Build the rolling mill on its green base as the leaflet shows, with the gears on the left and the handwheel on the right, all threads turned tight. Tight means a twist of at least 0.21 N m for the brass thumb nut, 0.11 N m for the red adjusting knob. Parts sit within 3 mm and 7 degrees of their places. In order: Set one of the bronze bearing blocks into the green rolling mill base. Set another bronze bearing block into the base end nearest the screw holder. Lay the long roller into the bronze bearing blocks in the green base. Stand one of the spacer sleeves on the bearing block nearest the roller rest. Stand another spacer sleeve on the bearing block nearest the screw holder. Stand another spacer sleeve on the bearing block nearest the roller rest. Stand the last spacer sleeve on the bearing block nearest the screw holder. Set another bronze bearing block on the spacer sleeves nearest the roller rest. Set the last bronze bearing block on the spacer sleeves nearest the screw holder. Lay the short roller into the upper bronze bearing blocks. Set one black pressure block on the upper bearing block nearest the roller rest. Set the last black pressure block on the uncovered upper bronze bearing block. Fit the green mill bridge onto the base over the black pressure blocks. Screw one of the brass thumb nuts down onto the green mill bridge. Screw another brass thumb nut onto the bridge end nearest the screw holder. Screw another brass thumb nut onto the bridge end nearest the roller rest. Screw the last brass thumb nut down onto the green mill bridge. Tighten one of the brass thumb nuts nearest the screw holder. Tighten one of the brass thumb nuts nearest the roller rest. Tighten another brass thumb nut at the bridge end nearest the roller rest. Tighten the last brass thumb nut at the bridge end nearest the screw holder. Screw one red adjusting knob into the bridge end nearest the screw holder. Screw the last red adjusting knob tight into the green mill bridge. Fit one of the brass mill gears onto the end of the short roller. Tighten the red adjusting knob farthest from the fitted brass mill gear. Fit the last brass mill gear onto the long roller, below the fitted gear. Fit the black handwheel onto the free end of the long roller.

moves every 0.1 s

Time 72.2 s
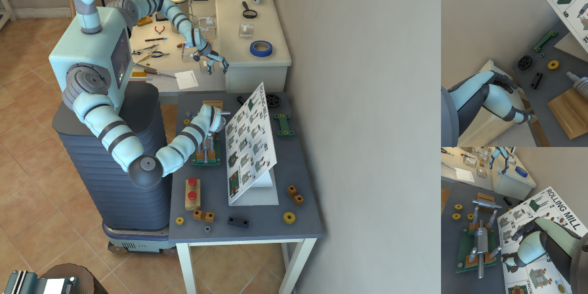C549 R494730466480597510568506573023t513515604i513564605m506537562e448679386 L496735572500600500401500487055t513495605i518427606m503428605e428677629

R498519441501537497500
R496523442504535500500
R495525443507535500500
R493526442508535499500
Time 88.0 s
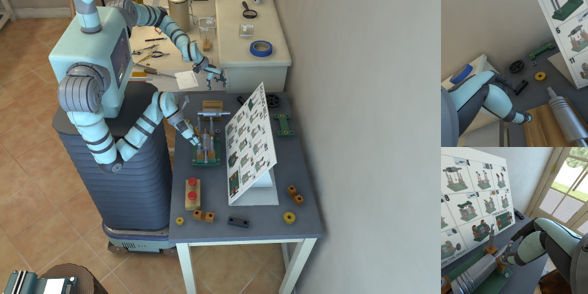C549 R478738470544588518535501406017t513519604i513560606m505537562e401734440 L495746555511596476404503471036t513495605i513430605m505463562e427696620

R526458485499489494500e530497488 L498528448486492494500t500494500i500505500e494549464
R536465476499483494500e537493464 L499526446486492495500t500496500i500504500
R539469468498478496500e538486447 L499525447487493496500t500498500
R533465464497475499500e535480446 L498522452489493496500t500497500
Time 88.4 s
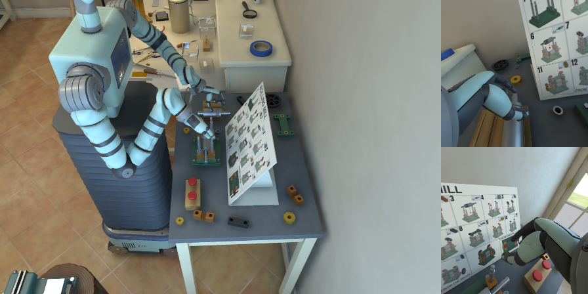C549 R490724463545586525553497415017t513519604i513560606m505537562e416730426 L496757535520589460408502460026t513488605i513435605m505463562e424716603

R525458462495473502500e532477453 L497519460490494497500t501494499i501507499
R515453463493473505500e531476464 L497516470492495497500t500499500i500501500
R507451465491474507500e533473472 L498513479494497498500
R502451466489477508500e534463463 L499509488497498499500
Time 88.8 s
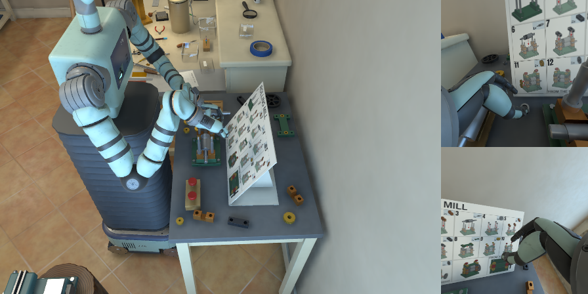C549 R500706446528590533583495444017t513519604i513560606m505537562e431719410 L495765518528582450412500452021t513484604i513439605m505463562e422724590

R498451467488479508500e527440438 L499505494499499499500
R492451468487483507500e512420425 L499502498i500499500
R487452468487487507500e501420439
R484456472488491506500e496434460
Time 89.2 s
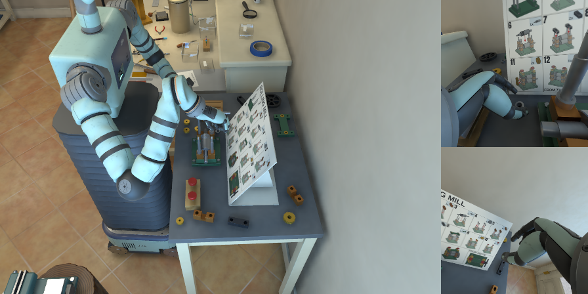C549 R497682428508598517596497473017t513519604i513560606m505537562e437688382 L496768515529581449413500451023t513485605i513437605m505463562e421725589

R484461477490495505500e493446474
R486468483491498505500e492457481
R488475487493499503500e491464488
R491483491495500502500
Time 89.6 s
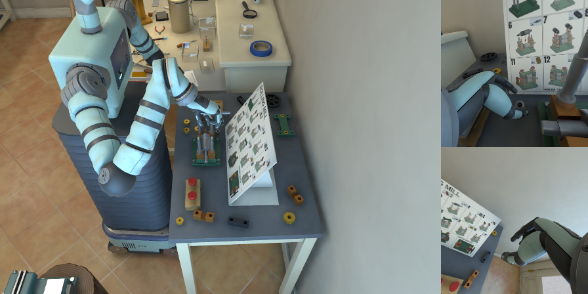C549 R491669420502600504598499478017t513519604i513560606m505537562e434668373 L495768516529581449413500451023t513485605i513436605m505463562e422725589

R493488494
R496494498499501501500 L499499500
R498498500
hold
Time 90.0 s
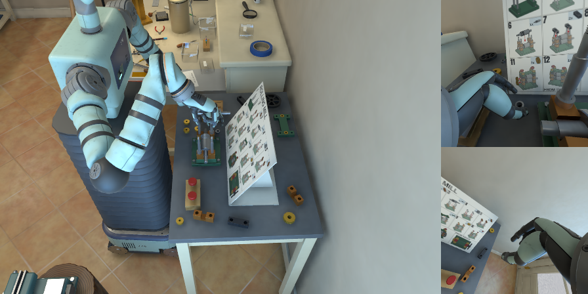C549 R489665417500600501597500477017t513519604i513560606m505537562e432663371 L495768515529581449413500451023t513485605i513436605m505463562e422725589

hold
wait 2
R499498502
R499498503 L499498502
hold
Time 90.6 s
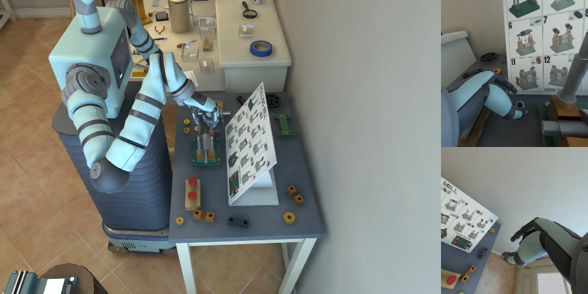C549 R489665418500600501597501477017t513519604i513560606m505537562e432662372 L495768516529581449413500451023t513485605i513436605m505463562e421725589

L500499501
hold
hold
L500508501
L501518501499500500500
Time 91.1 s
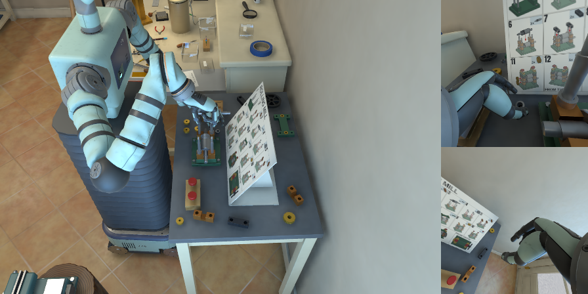C549 R489665418500600501597501477017t513519604i513560606m505537562e432662372 L496768516529581449413500451023t513485605i513436605m505463562e422725588

L500516501
L499509501
hold
hold
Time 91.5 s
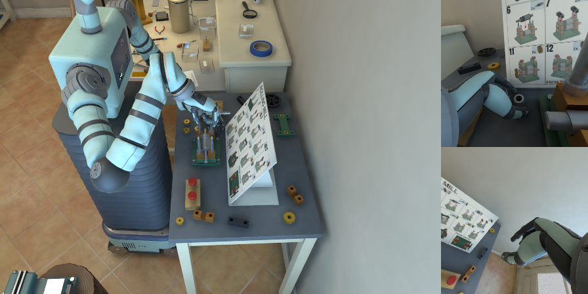C549 R489665418500600501597501477017t513519604i513560606m505537562e432662372 L496775516529581448413500451023t513485605i513436605m505463562e421726587

hold
Lt500495500i500504500
hold
Lt500495500i500504500
Lt500495500i500504500
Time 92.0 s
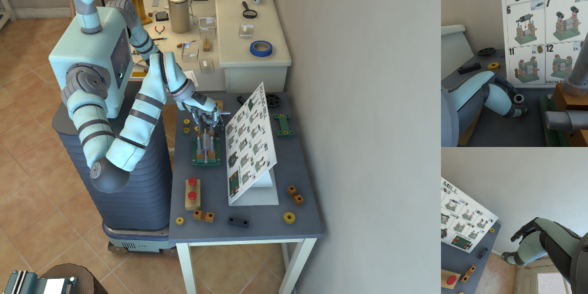C549 R489665418500600501597501477017t513519604i513560606m505537562e432662372 L496775516529581448413500451017t513481605i513440605m505463562e421726587

Lt500496500i500504500
Lt500495500i500504500
Lt500495500i500504500
Lt500496500i500504500
